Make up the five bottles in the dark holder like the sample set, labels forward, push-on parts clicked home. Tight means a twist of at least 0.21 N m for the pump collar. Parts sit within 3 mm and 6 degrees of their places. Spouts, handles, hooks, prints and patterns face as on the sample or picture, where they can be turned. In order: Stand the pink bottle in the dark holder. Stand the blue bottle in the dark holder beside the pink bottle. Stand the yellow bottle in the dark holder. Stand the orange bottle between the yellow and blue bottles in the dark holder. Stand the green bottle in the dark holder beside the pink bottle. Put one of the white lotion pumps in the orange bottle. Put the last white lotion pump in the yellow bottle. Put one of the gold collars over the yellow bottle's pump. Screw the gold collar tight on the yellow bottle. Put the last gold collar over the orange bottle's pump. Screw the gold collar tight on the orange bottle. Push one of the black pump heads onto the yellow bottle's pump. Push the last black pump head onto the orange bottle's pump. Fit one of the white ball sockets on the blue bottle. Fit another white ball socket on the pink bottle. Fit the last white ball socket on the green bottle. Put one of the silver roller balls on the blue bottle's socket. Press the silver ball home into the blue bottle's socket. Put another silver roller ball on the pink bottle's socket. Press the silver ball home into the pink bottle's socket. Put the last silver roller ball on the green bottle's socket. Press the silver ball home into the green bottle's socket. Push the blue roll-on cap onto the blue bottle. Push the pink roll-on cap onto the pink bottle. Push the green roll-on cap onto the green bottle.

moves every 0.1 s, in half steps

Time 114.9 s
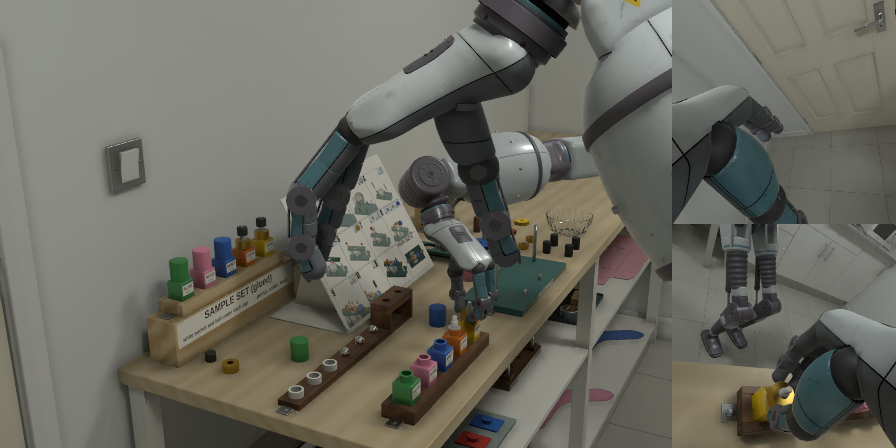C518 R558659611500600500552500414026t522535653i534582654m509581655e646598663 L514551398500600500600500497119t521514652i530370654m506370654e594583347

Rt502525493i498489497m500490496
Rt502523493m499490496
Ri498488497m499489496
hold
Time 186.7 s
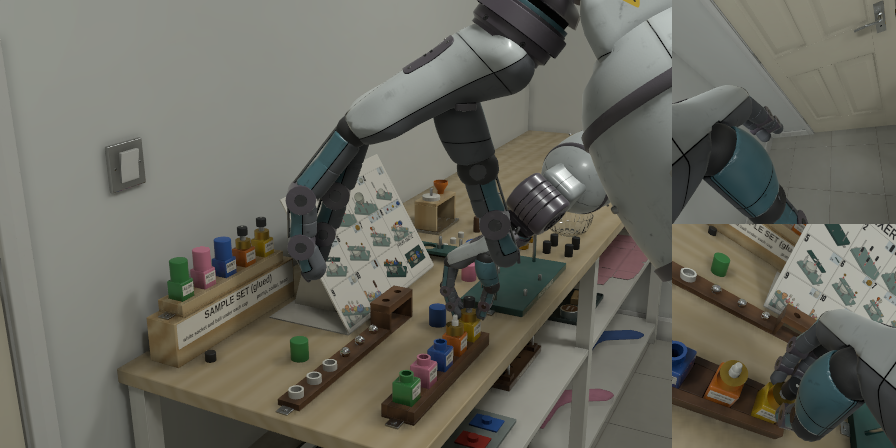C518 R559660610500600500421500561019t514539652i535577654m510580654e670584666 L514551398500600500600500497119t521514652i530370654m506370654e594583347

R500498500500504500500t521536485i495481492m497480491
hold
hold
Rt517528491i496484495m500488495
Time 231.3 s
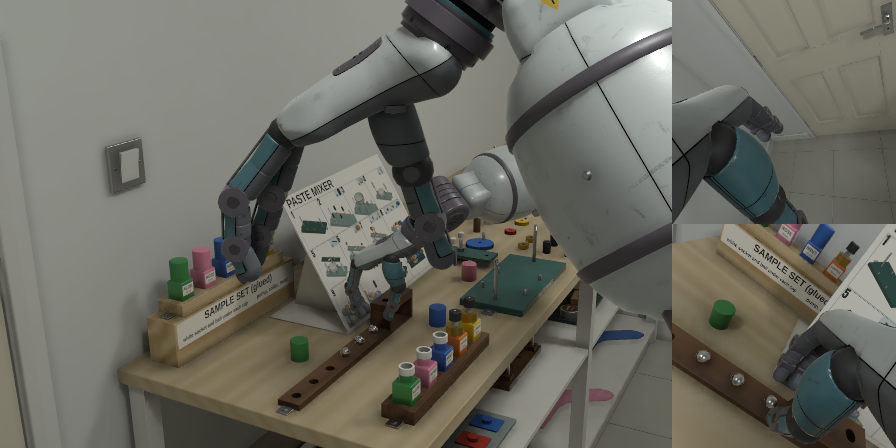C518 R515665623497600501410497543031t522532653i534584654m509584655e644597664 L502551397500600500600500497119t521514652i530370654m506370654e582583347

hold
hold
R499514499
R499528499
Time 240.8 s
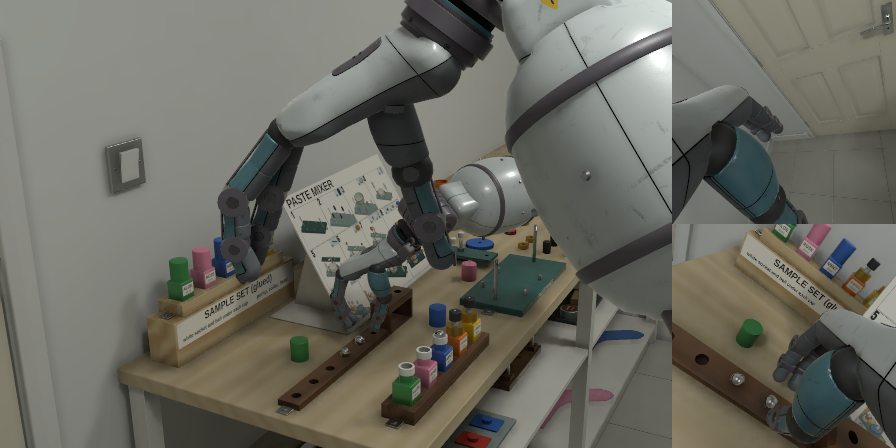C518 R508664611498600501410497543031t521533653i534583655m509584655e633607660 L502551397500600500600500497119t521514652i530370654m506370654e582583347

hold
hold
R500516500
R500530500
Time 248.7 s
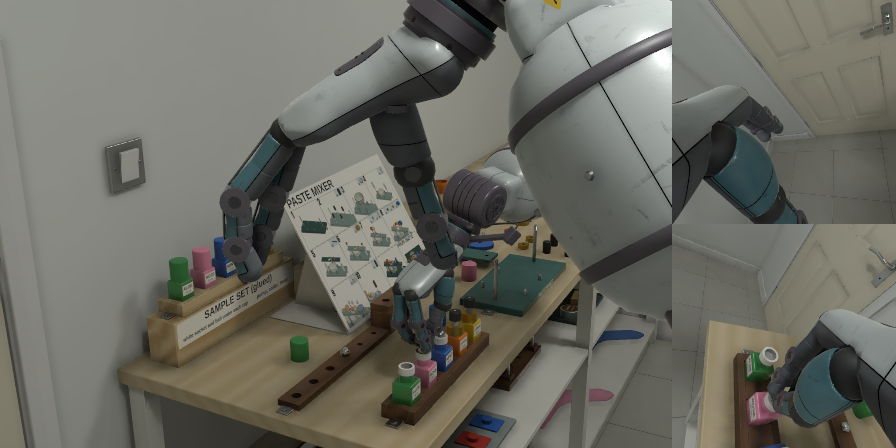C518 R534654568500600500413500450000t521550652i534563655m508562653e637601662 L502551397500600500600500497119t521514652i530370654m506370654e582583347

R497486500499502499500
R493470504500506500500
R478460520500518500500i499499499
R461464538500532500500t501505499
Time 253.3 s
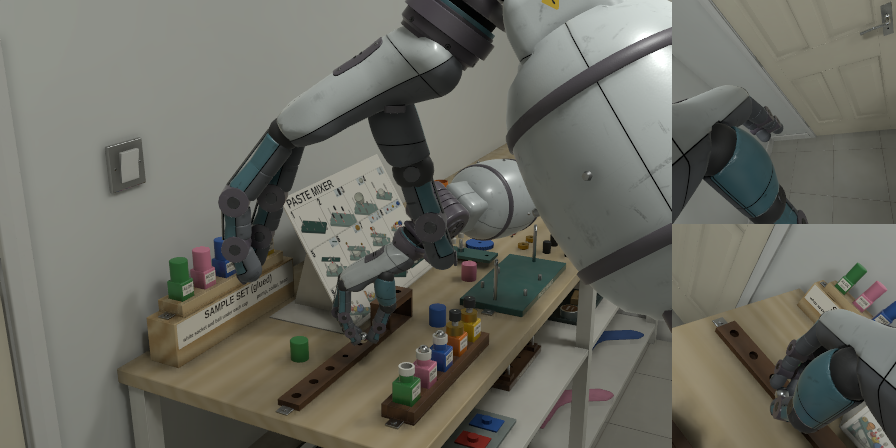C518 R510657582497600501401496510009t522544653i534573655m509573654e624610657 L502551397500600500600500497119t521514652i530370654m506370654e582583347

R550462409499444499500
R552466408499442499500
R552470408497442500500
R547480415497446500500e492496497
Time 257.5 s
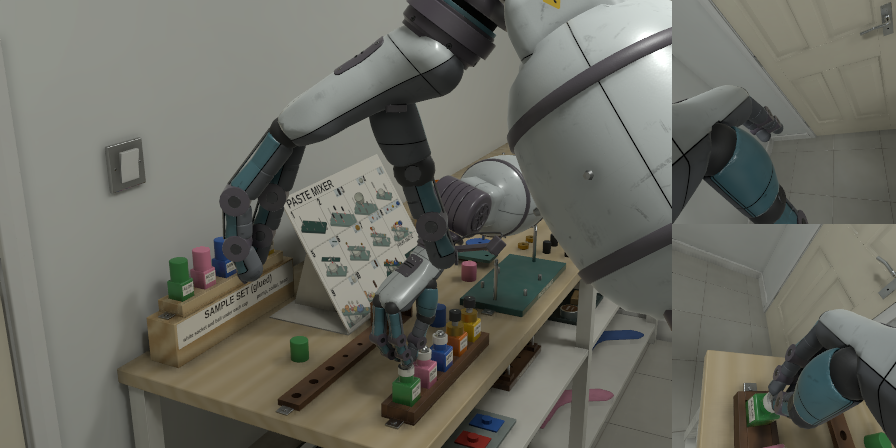C518 R525653554500600500413500450000t522549653i533564654m509567654e620611656 L502551397500600500600500497119t521514652i530370654m506370654e582583347

R500534500i500498500
R499538499m500497499
R500538497
hold
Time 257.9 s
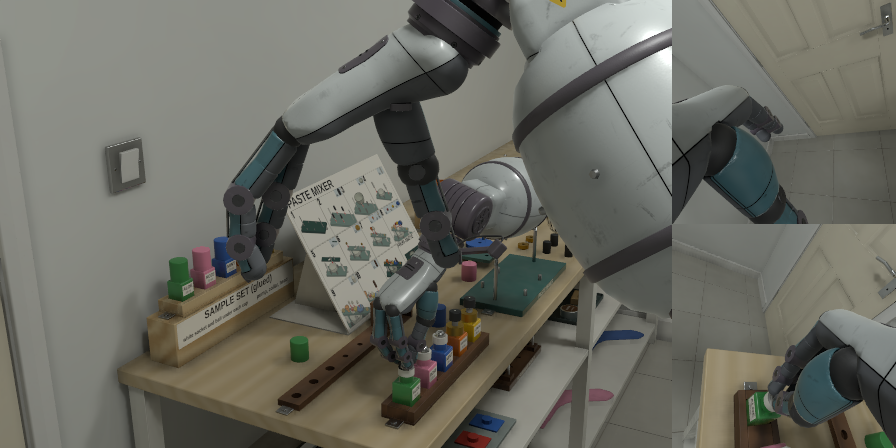C518 R525654554499600500413499450000t521550653i534564655m509567654e620611656 L503551397500600500600500497119t521514652i530370654m506370654e582583347

hold
R499538499500500497500
hold
R500532497
R500522497
R500514497
R500506497
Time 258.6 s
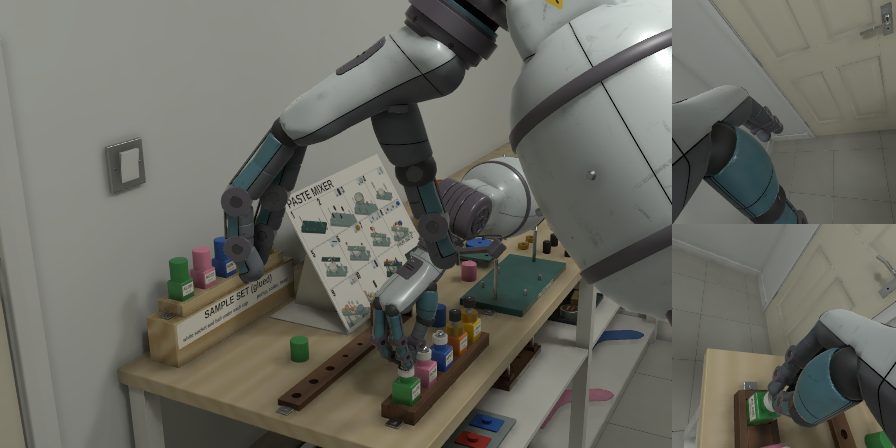C518 R525654554500600500413500450000t521550653i534564655m509567655e620611655 L502551397500600500600500497119t521514652i530370654m506370654e582583347

R500492500
R501476501
R506456519
R513440547t501505499i499497499e539452522
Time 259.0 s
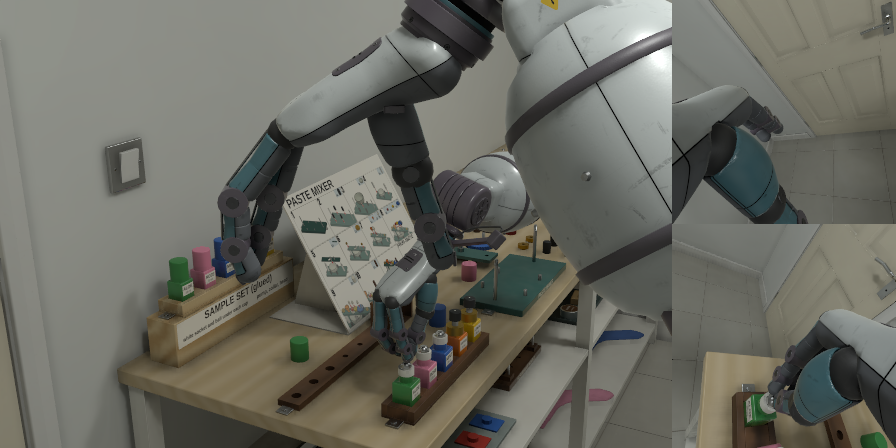C518 R525649555500600500413501450000t521551653i534564655m509565654e621609656 L502551397500600500600500497119t521514652i530370654m506370654e582583347

R521448580t501502499i499500499m500501499
R528470609t500490501i501512501m500511501
R533498624t500478501i501520501m501521501
R533514629t500475501i500519500m500523501
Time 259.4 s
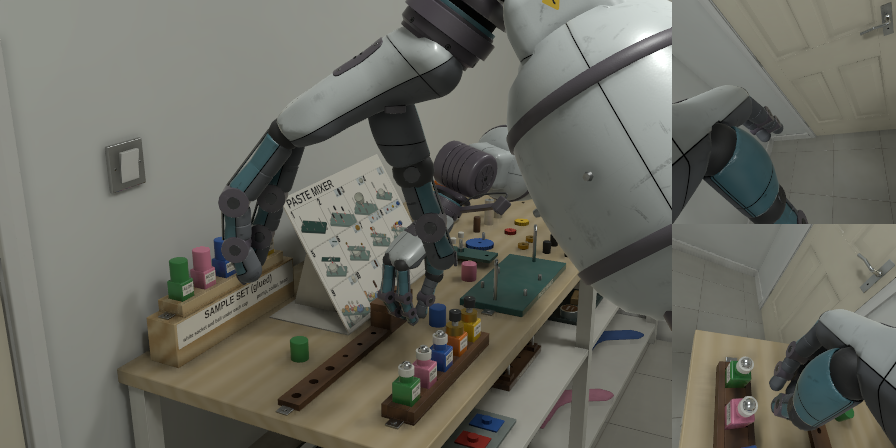C518 R531642575500600500413500450013t521542653i534575655m509576654e639596663 L502551397500600500600500497119t521514652i530370654m506370654e582583347

R532526628i499517499
R532532625
R533532624
R532534625e577442498
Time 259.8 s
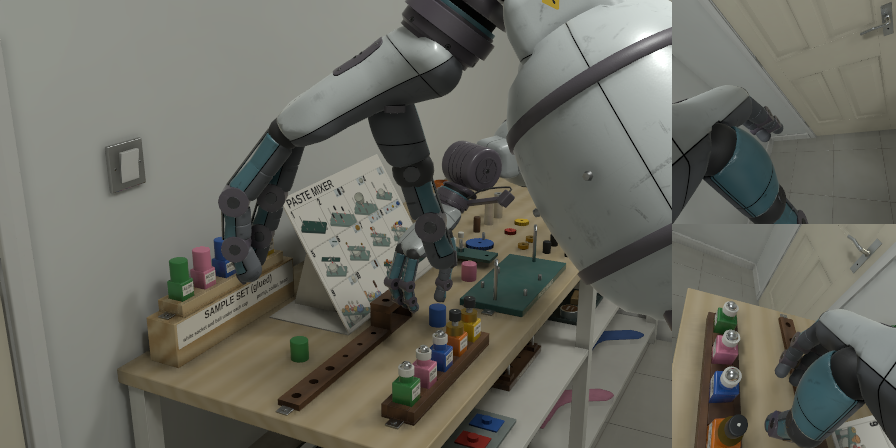C518 R538648601500600500413500450045t521526653i533591654m509591655e660581665 L502551397500600500600500497119t521514652i530370654m506370654e582583346

R530536626t500499500e563454495
R530538623e557462494
R529538616
R527536605
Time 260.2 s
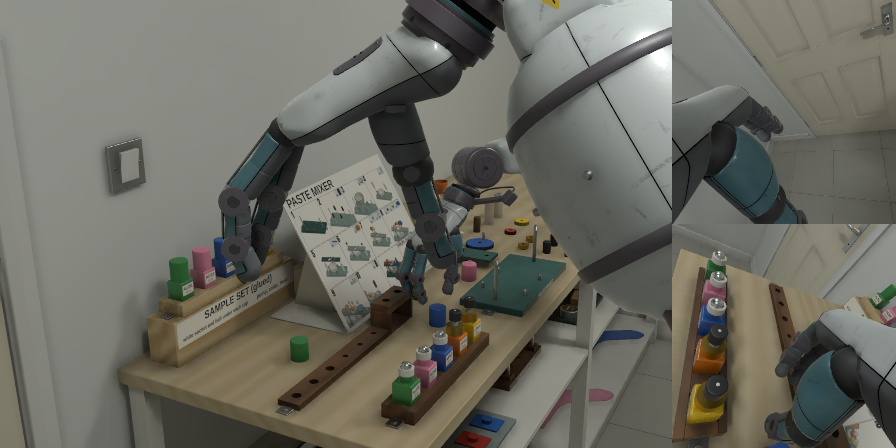C518 R544655626500600500413500450046t521525653i533592654m509592655e672572664 L502551397500600500600500497119t521514652i530370654m506370654e582582347

R521536580
R514532555
R507524529
hold
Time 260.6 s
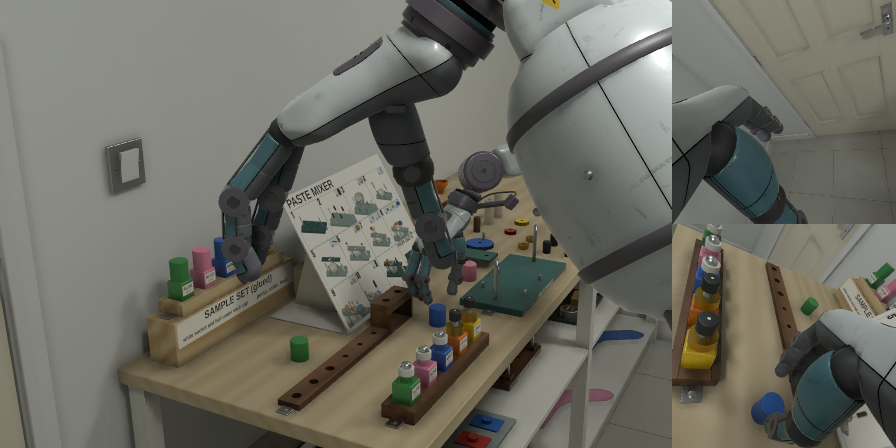C518 R547662638501600500413500450046t521525653i533592654m509591655e675571664 L502551397500600500600500497119t521514652i530370654m506370654e582583347

hold
hold
hold
hold
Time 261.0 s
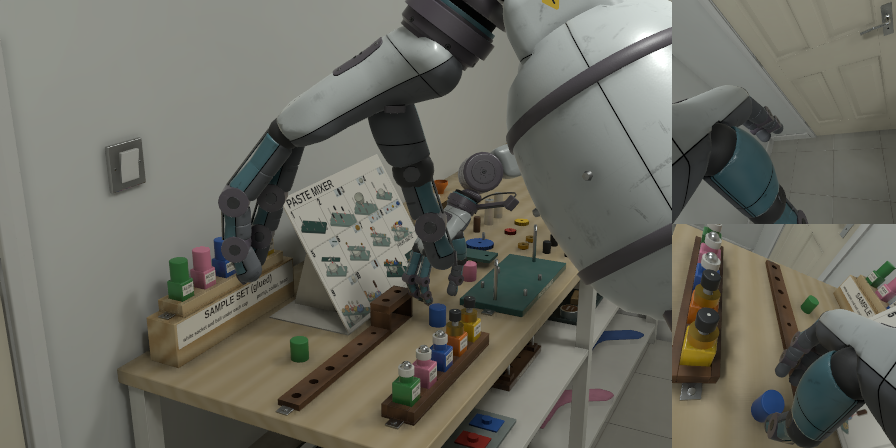C518 R547662638501600500413500450046t521525653i533592654m509591655e675571664 L502551397500600500600500497119t521514652i530370654m506370654e582583347

R499518501500502500500
R499536501
R499544501
R500538500t500502500i500499500m500498500
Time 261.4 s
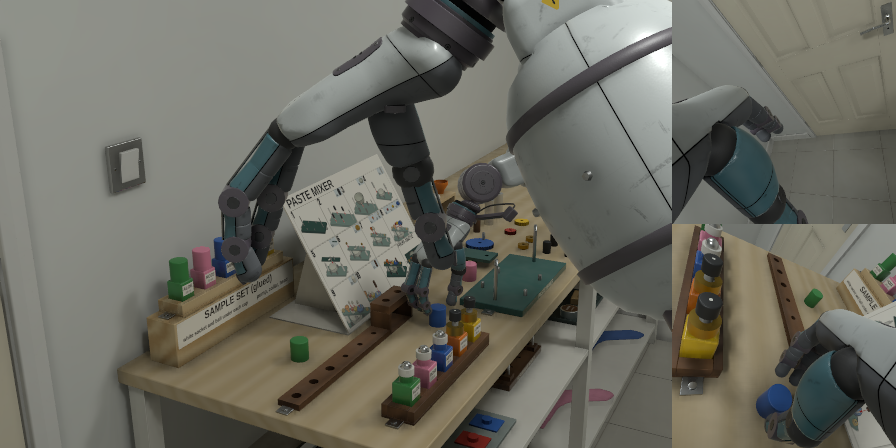C518 R547669639501600500413500451046t521525653i533592654m509591655e673572664 L502551397500600500600500497119t521514652i530370654m506370654e582583347

R500528500t500506500i500496500m500495500
R500516500m500495500
R500506500t500505500i500496500m500495500
Rt500504500i500496500m500495500
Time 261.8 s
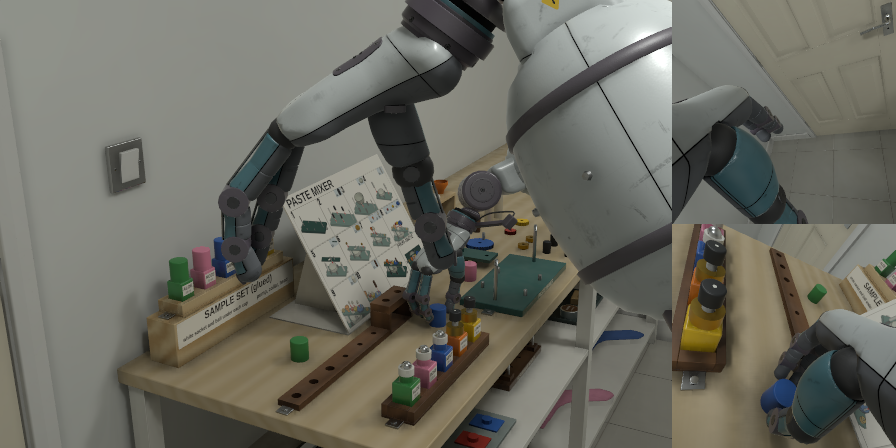C518 R547672639501600500413500451036t521531653i533587654m509586655e672573664 L502551397500600500600500497119t521514652i530370654m506370654e582583347

Rt500504500i500496500m500495500
Rt500504500i500496500m500495500
Rt500504500i500496500m500494500
Rt500499499i500496500m500500499
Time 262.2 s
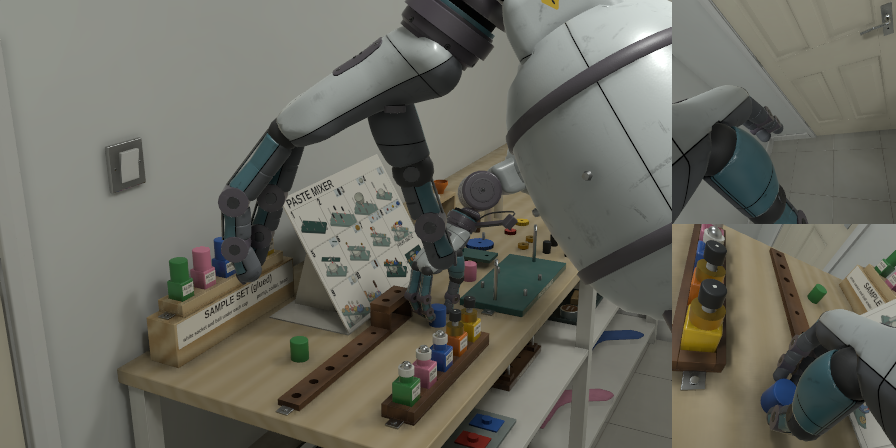C518 R547672639501600500413500451028t522533654i533583655m509581655e672573664 L502551397500600500600500497119t521514652i530370654m506370654e582583347

Rt500506498i500499499m500497498
R500502500t501519495i499494498m499492497
Rt502529492i499490497m499487496
Rt502522494i499491498m499489496
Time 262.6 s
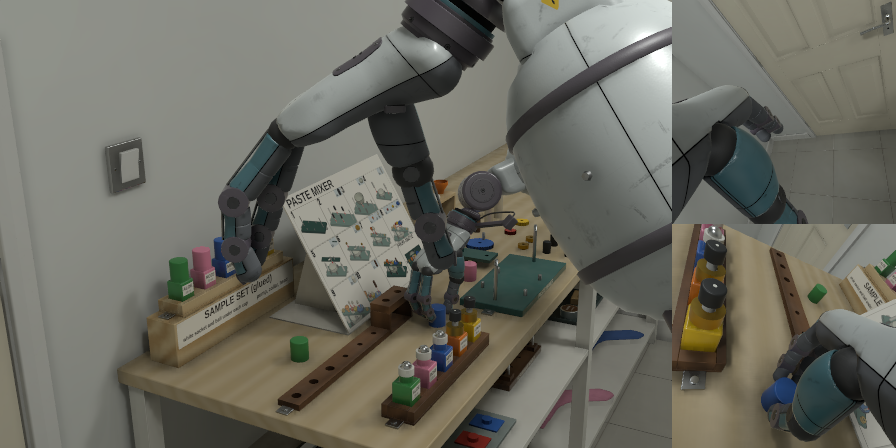C518 R547672639501600500413500451025t522536653i534582654m509581655e672573664 L502551397500600500600500497119t521514652i530370654m506370654e582583347

R500496500t501520494
R500480500
R500456494
R498426477
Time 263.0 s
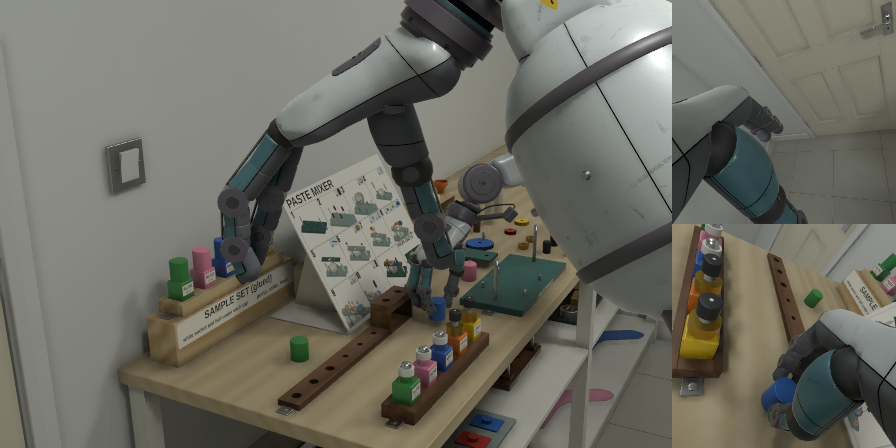C518 R547666638500600500413500451025t522536653i534582654m509581655e673572664 L502551398500600500600500497119t521514652i530370654m506370654e582583347

R497408455
R494406425e509494498
R492416399
R488430382t501522493i498489497m500488495
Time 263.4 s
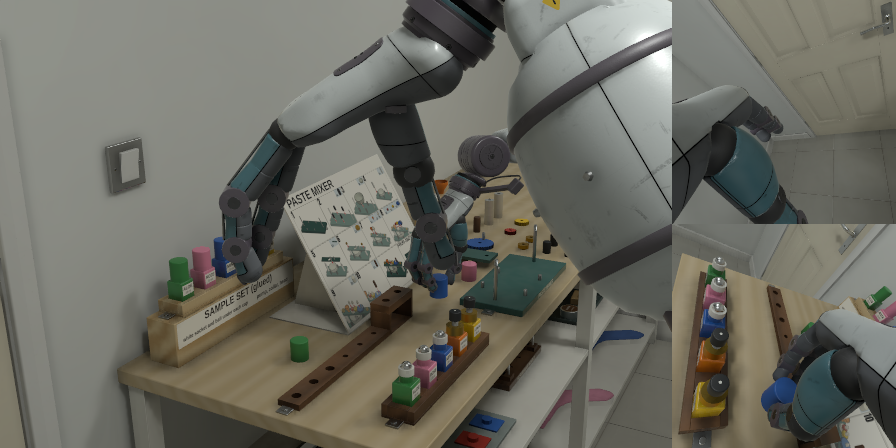C518 R546650624500600500413501451025t522536653i534582654m509581655e675570663 L502551397500600500600500497119t521514652i530370654m506370654e582583347

R488444373t501525492i498487497m500486495
R488460368t502528490i498486496m499485494
R488472368m499485494
R489496378
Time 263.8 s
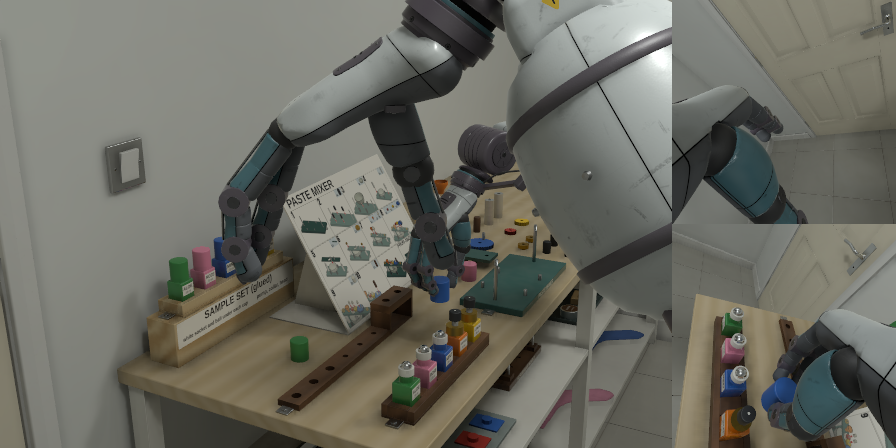C518 R543640595501600501413501451024t522537653i533582654m508580654e665576665 L502551397500600500600500497119t521514652i530370654m506370654e582583347

R490518396
R494534433
R497538467
R500526492
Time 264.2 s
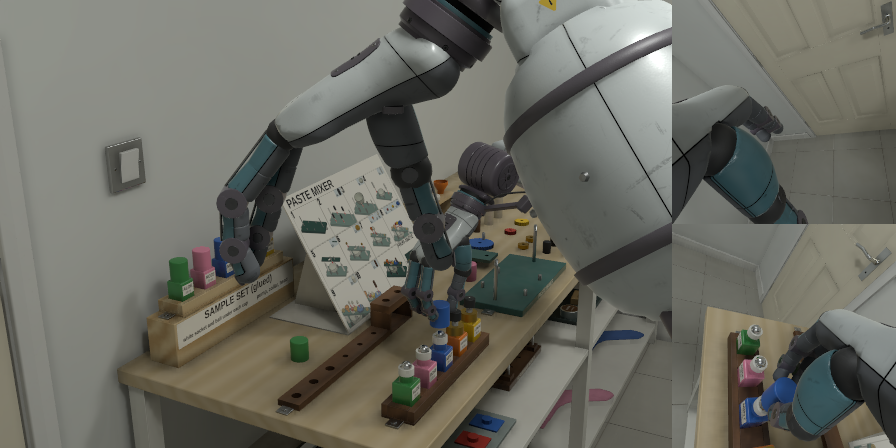C518 R542646583501600500413501451024t522537653i533582654m509580654e655585665 L502551397500600500600500497119t521514652i530370654m506370654e582583347

Rt500521494i499489497m500488496
Rt500519494i499491497m500489496
hold
R500502500
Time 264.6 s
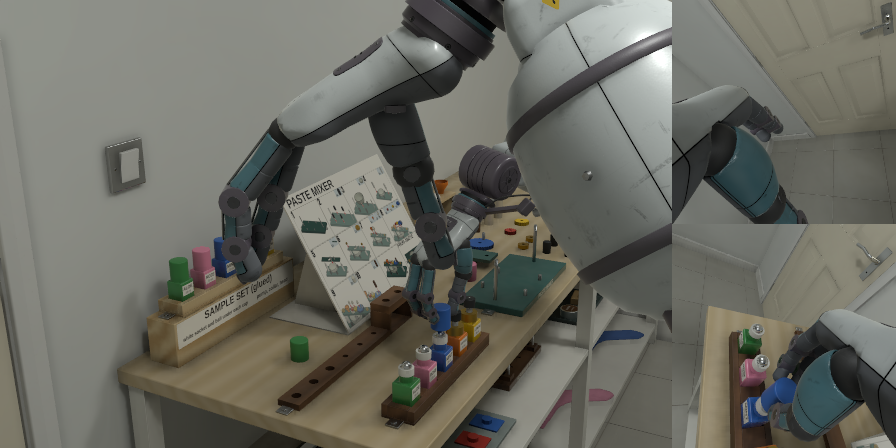C518 R542647583501600500413501451025t522536653i534582654m509581655e655585665 L502551397500600500600500497119t521514652i530370654m506370654e582583347

R500506500500498503500
R501510499498498504500
R501516499
R501522499
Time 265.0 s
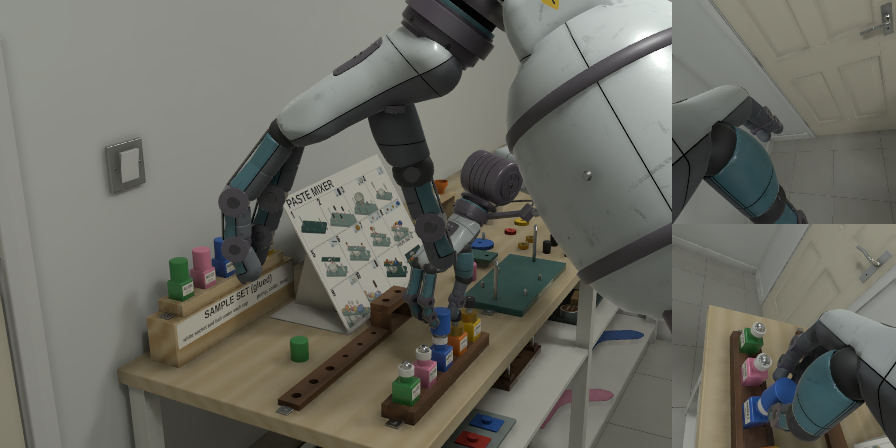C518 R542649582499600499413499450025t522536653i534582654m509581655e656585665 L502551397500600500600500497119t521514652i530370654m506370654e582583347

R500522500
R500518500
R500510500
hold
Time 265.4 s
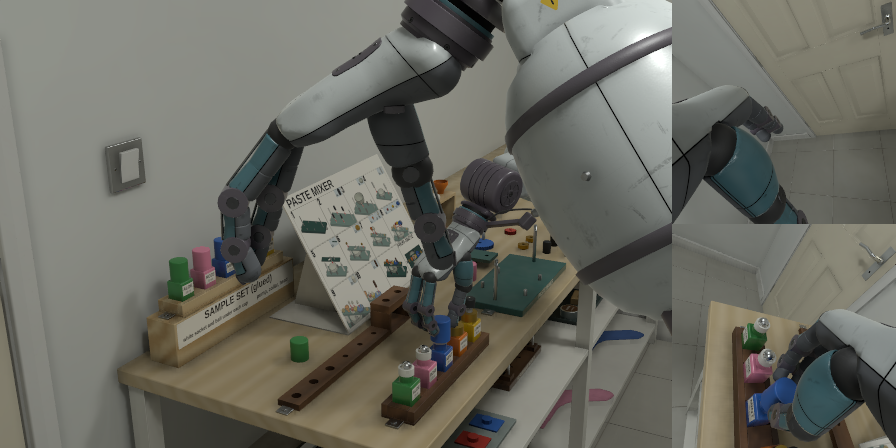C518 R542652582499600499413499450025t522536653i534582654m509581655e656585665 L502551397500600500600500497119t521514652i530370654m506370654e582583347

hold
R500512500t501523493i498489497m499487495
R500524500t502530489i498485496m499484493
R500530500t502531489m499483493
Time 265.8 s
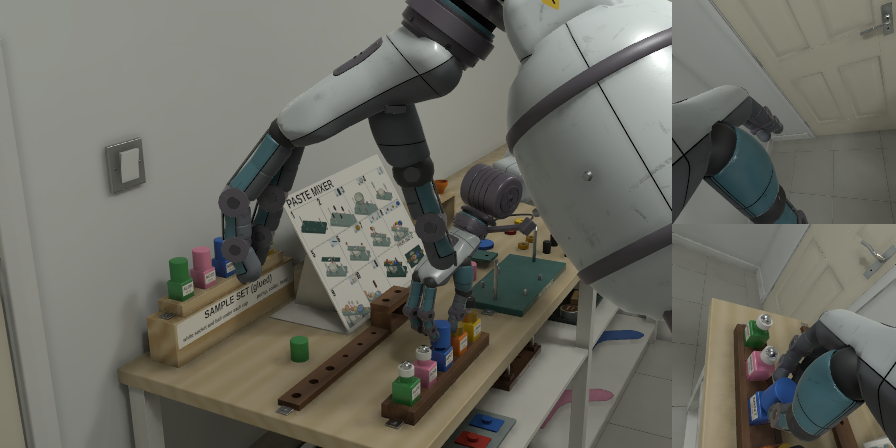C518 R542655582499600499413499450025t522536653i533582654m508580654e655586665 L502551397500600500600500497119t521514652i530370654m506370654e582583347

R499524501t502532489i498484496
R500520500i498484495
R500524500t502534487i498483495m500482493
R499532501t503539484i497481493m499480491
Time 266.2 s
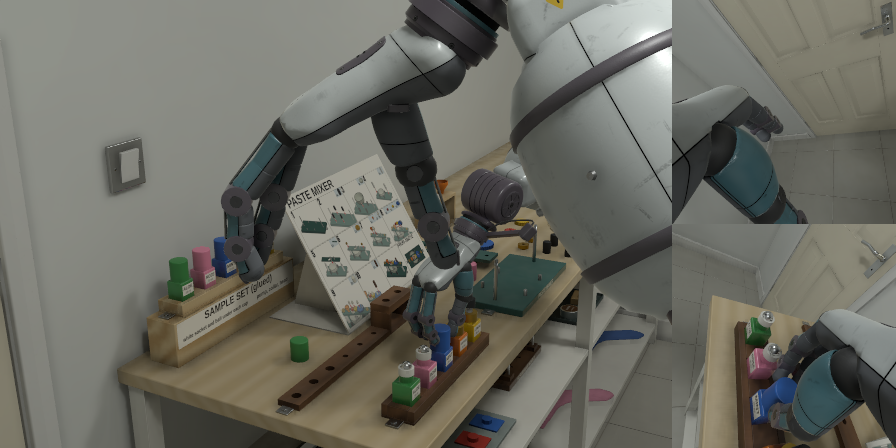C518 R542657582498600499413498451024t522536653i534581654m509580654e655586665 L502551397500600500600500497119t521514652i530370654m506370654e582583347

R499538501t505544481i497480493m499478490
R500536500t506545479i497479493
Rt506546479
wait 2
R500518503
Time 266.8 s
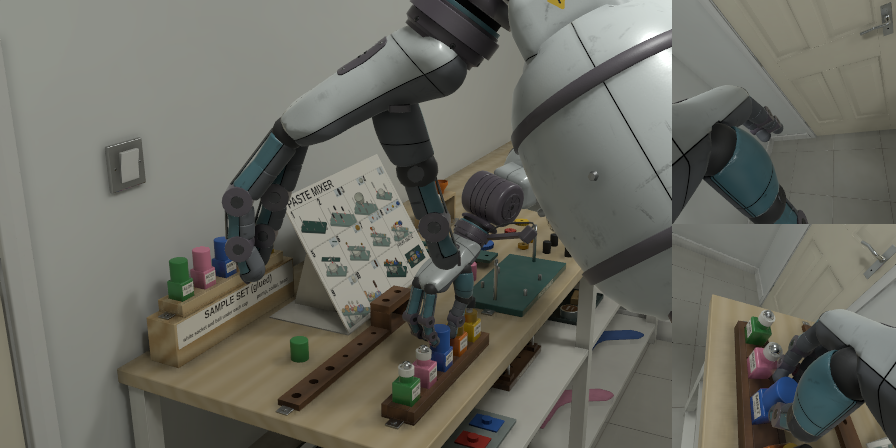C518 R542658582497600499413497450023t521536653i533580653m508579653e655587665 L502551397500600500600500497119t521514652i530370654m506370654e582583347

R500506503t504536486i498484495m499483493
R500504500t501512497i499494499m500494498
Rt500499500i499500500m500499500
Ri500501500m501500500
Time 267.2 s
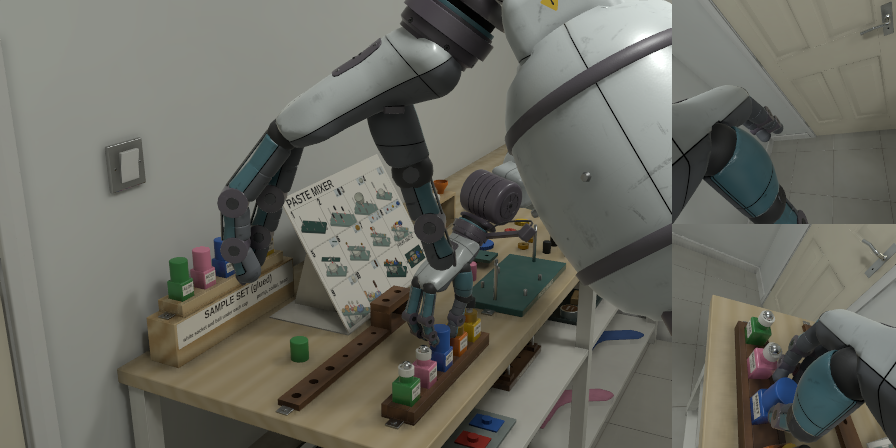C518 R542657582498600499413498450026t521534653i533581654m508580654e655586665 L502551397500600500600500497119t521514652i530370654m506370654e582583347

Rm500501500
Rt500500499i500501500
Rt500498500i500502500m500502500
Rt500492500i500508500m500507500
